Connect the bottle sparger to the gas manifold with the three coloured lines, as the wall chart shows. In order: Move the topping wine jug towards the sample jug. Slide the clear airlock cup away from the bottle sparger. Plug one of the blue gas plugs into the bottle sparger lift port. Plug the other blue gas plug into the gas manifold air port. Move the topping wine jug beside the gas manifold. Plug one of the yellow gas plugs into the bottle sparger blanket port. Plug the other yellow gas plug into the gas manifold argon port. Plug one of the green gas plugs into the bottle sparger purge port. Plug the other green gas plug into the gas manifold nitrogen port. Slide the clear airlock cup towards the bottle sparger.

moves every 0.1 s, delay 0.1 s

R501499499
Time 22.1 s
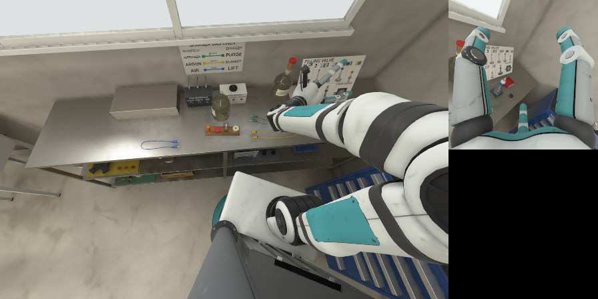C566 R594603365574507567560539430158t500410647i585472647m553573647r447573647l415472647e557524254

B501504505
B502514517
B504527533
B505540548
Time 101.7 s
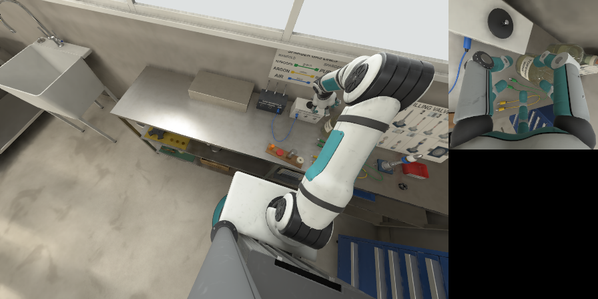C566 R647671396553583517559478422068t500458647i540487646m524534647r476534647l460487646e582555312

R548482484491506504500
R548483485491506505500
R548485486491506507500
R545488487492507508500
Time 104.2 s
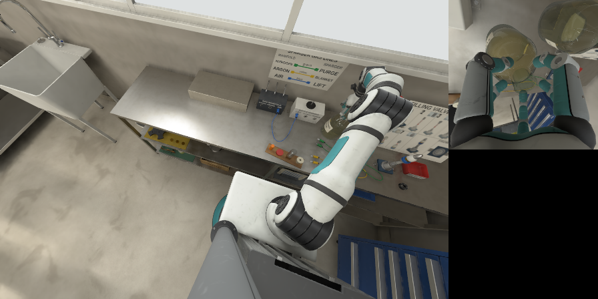C566 R683675386533593487549471418062t500462647i538488646m523532647r477532647l462488646e606582316

Rt500511500i489503500m493490500r507491500l511503500
Rt500511500i489503500m493490500r507490500l511504500
Rt500506500i490503500m494491500r506492500l510503500
Rt500500499i495502500m500500499r500500499l506502500
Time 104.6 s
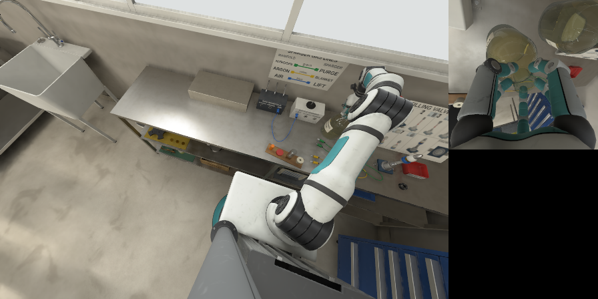C566 R683675386533593487550471418041t500473648i526491647m517524648r484523648l471491647e606582316

Rt500508496i493503496m493491495r506492495l509503496
Rt500519491i480507488m485479486r514480487l522507487
Rt500527485i468510477m478469476r521471477l534511477
Rt500527484i466511476m477467474r522469475l535511476
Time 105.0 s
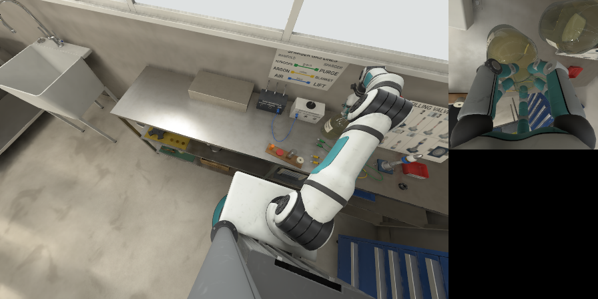C566 R683675386533594487550471418038t500474647i524492646m516524647r484522647l474492646e606582316

Ri467511477l534510477
Rt500526485l533510478
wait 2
R500497498
R500494498
R500489498
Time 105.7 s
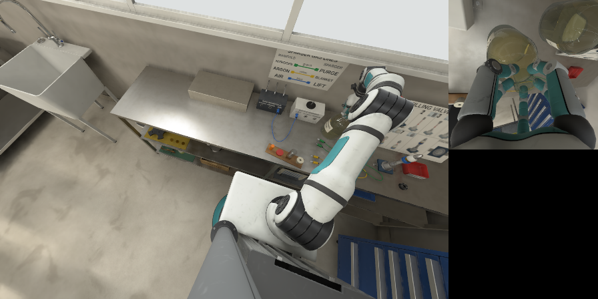C566 R683675386532594488550472418037t500475646i524492646m516523647r485522646l474492646e606582316

R498483498
R493475496
R487468495
R478466493t500528483m479470475r522471476l534512476
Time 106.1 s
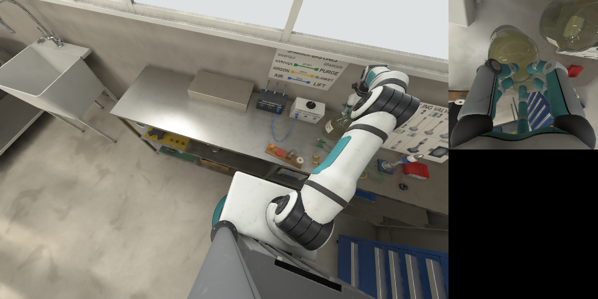C566 R681672384532594487550472418037t500474647i523491646m515522647r484520646l474490646e604579314

R469465491
R463470492
R461475494
R461482497
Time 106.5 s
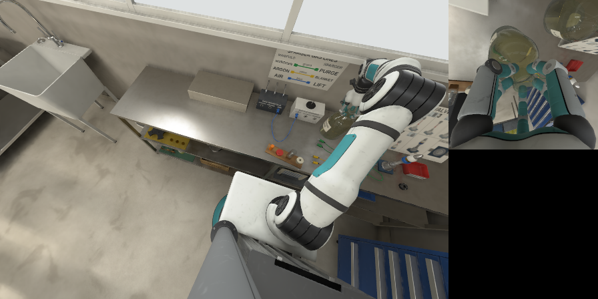C566 R669663381533594487550472418037t500474647i523491646m515522647r484520646l475490646e598564310

R461483501
R460483504
R460483506
R460485507
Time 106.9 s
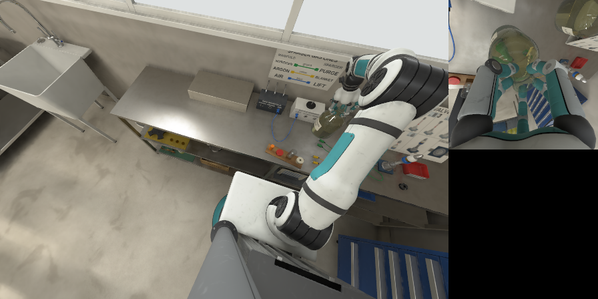C566 R653660381533594487550472418037t500474647i523491646m515522647r484520646l475490646e590556308

R461486509
R461487510
R462487511
R463488511
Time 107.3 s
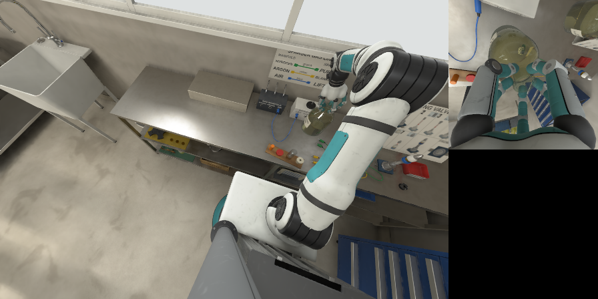C566 R637658385533594487550472418037t500474647i523491646m515522647r484520646l475490646e582552308

R465489511
R467490511
R469491512
R470491512
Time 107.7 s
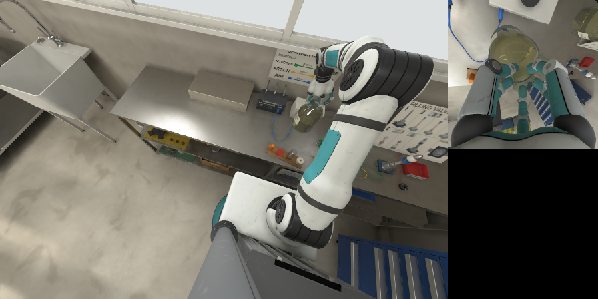C566 R623657390533594487550471418037t500474647i523491646m515522647r484520646l475490646e576552309

R471492512
R471492511
R471492511
R474492511
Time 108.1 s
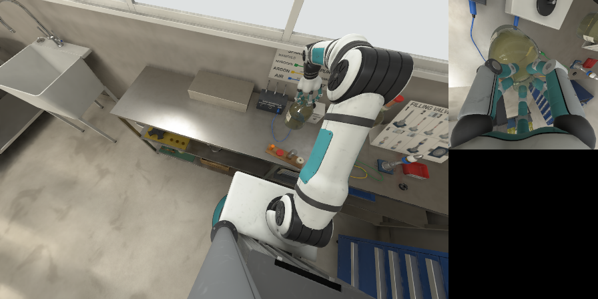C566 R610657395533594487550471418037t500474647i523491646m515522647r484520646l475490646e571553312

R478495509
R485500505
R491504502
R496506500
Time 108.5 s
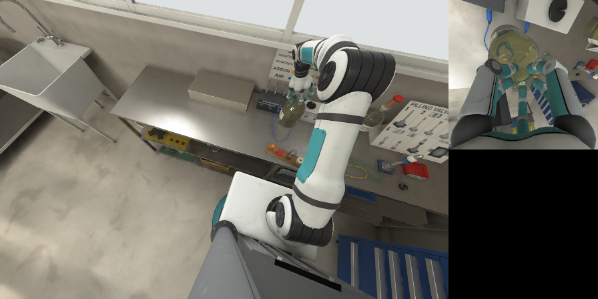C566 R602660399533594487550472418037t500474647i523491646m515522647r484520646l475490646e568555315

R498508499
R499508499
R499508498
R500507498
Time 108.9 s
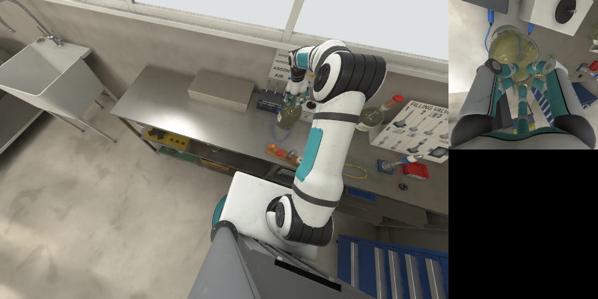C566 R602667399533594487550472418037t500474647i523491646m515522647r484520646l475490646e568558317

R500506498
R500504499
R499501499
R499499499
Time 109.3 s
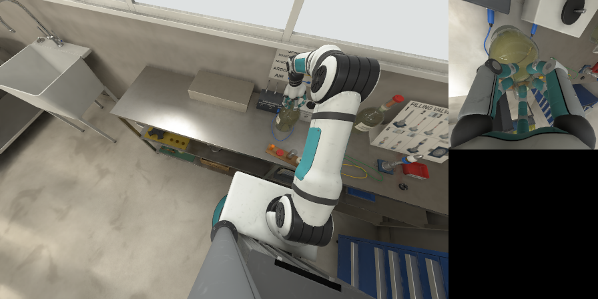C566 R602673399533594487550471418037t500474647i523491646m515522647r484520646l475490646e568561319

R499497499
R499496498
R500504498t500521488i475509484m483476483r518477483l526510484
Rt500507497i491503496m494491496r506491496l510503496
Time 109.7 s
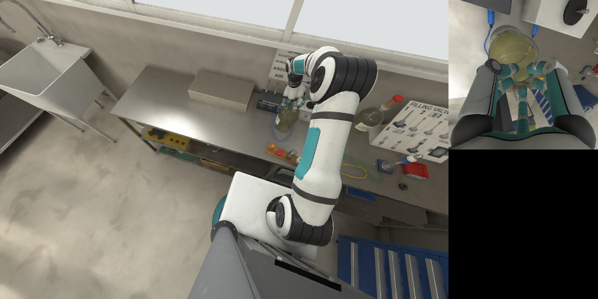C566 R602674399533594488550472418037t500474647i523491646m515522647r484521646l475490646e568562320

Rt500499501i500499500m499499500r499499500l500499501
Rt500498501m499499499r498499500l499498501
Ri500499499m498499498l499498500
Rt500499500m498499498r499499499l499499500
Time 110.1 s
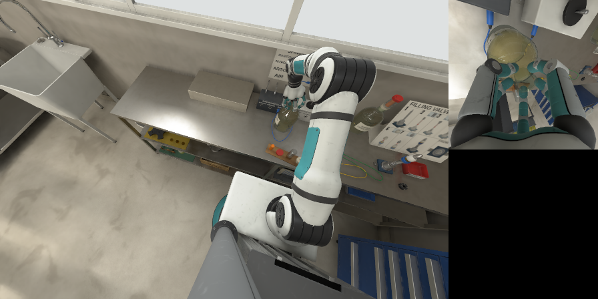C566 R602675400533594488550472418043t500473647i526490647m518526649r483524648l474490647e568563321

Rt500497500i502499499m499499498r498500499l497499500
Rt500493500i506498500m501501498r496503499l493498500
Rt500490499i510498500m503503497r494507498l490498500
Rt500490499i510498500m505505497r494509499l490498500
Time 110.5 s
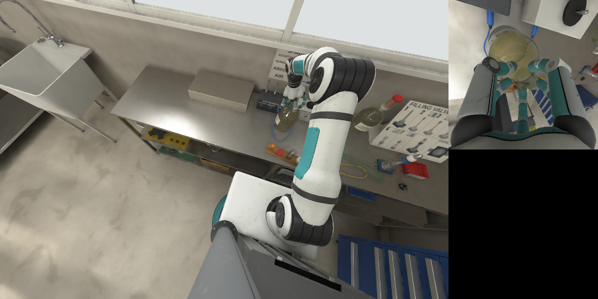C566 R602675400533593488549471418051t500468647i529489646m520530648r480526647l470489646e568563321

Rr497506500
Rt500497500m503503499l497500500
Rm501500500
Rm499499501
hold
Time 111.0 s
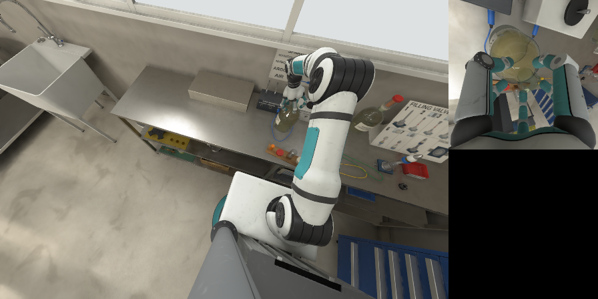C566 R602675400533593487549471418066t500460646i538488646m525534645r476533646l462488646e568563322

R501499498m499499501
Ri500500501
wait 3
R501498498
hold
hold
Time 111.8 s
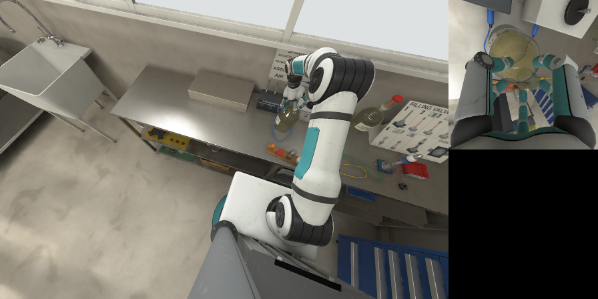C566 R602675400533593487549471418065t500460647i538487647m524533646r476533646l462488646e568563321

hold
R500484498
R501469498t500502500i498501500m499499500r501499500l501500500
R502458496501500498500t500505500i494502500m497496500r503496500l505501500
